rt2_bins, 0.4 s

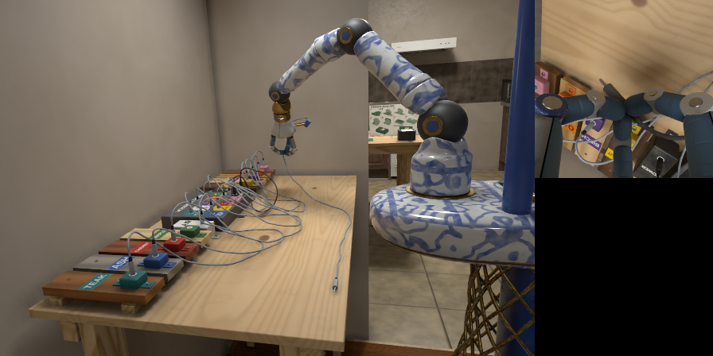R 528 -384 155, 4 -39 -92, 19 91 -38, 2, tips 0 -8 130, 9 4 133, -9 3 133. Base. Camera 248 988 395, 25 -94 -23, -97 -24 -6

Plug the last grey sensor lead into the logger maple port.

0 169 162 136 183 98 81 255 128 129 128 128 128 128 128 128 128 128 128 128
